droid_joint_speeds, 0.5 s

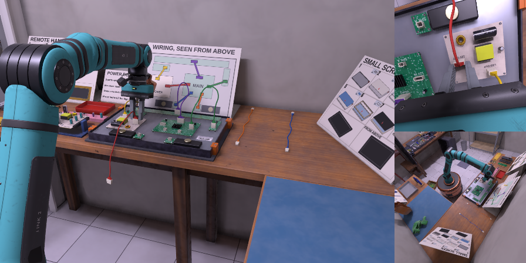R joints -14 24 79 1 90 6, 815 198 858, -23 -3 -97, -15 99 0, 21. Base. Camera -105 -508 1347, 81 40 -44, 44 -90 -1

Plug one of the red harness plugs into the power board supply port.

[0.00, 0.00, -0.01, 0.00, 0.01, 0.00, 0.90, 0.000, 0.000, 0.000]
